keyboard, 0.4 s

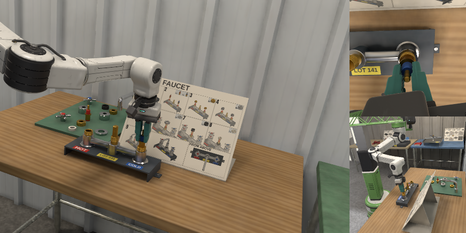R -38 479 1038, 3 99 12, 98 -1 -19, 16. Base. Camera 606, 5 35 93, 99 -14 0

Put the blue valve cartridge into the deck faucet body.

> f10 x16
